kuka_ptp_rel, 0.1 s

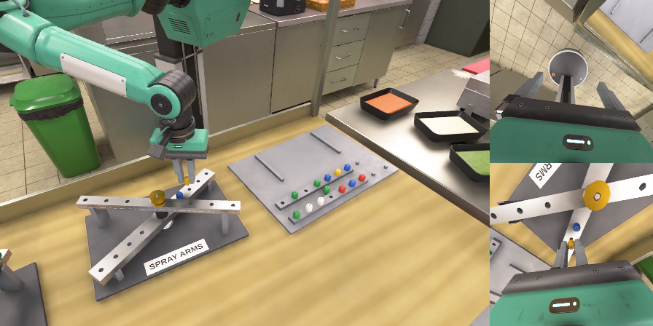R joints 42 90 -56 106 -94 76 -105, 443 -567 90, 1 0 -100, -85 -53 -1, 14. L joints 111 24 -81 123 -65 94 -79, 370 26 353, 1 0 -100, 0 -100 0, 110. Torso joints 713. Base. Camera 823 -899 549, -42 64 -65, 83 56 1

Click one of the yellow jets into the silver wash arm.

R: PTP_REL {A1 -0.36, A2 -0.26, A3 -0.30, A4 0.06, A5 -0.40, A6 -0.57, A7 0.33}
R: GRIP(0.0)
